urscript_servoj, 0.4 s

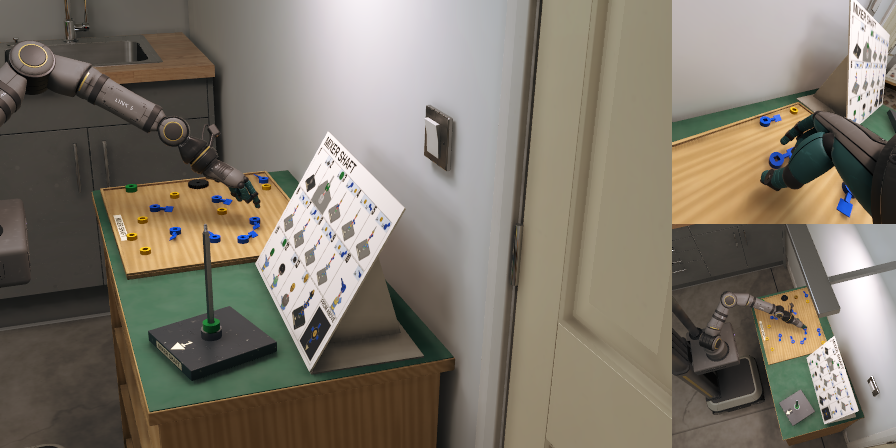R joints -51 57 -56 93 35 15 68, 637 36 58, 45 23 -86, 46 -89 0, 29, tips 12 11 105, 13 68 106, 5 37 62. Torso joints 506. Base. Camera 212 -1771 760, 30 87 -38, 94 -33 0
servoj([-0.8915, 1.0020, -0.9827, 1.6303, 0.6058, 0.2614, 1.1785])
rq_move(165)
set_thumb([0.012, 0.011, 0.105])
set_index([0.013, 0.068, 0.106])
set_middle([0.005, 0.037, 0.062])
set_torso([0.506])
set_base([0.000, 0.000, 0.0000])

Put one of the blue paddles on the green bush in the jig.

servoj([-0.7806, 1.0595, -0.8906, 1.5819, 0.6263, 0.1895, 1.1487])
rq_move(197)
set_thumb([0.013, 0.018, 0.105])
set_index([0.013, 0.059, 0.106])
set_base([0.000, 0.000, 0.0001])
